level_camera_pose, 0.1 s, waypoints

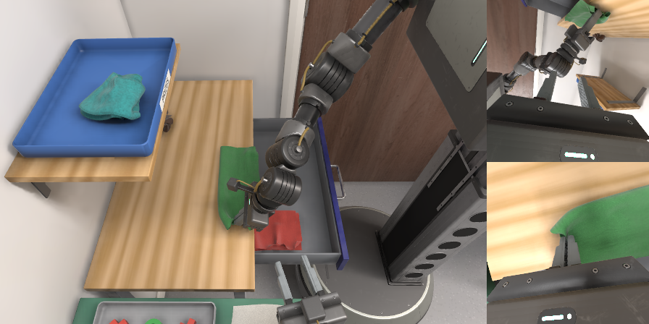R -30 780 408, -47 88 7, 5 -5 100, 3. L 80 620 223, -24 9 97, -97 0 -24, 42. Base. Camera 1557, -2 79 61, 100 2 0
R492695352453588507505495600003 L520655306476509597403500476042 B500500500

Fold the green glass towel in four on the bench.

R492694354453588503504499600001 L520655306476509597403499476042 B501500500
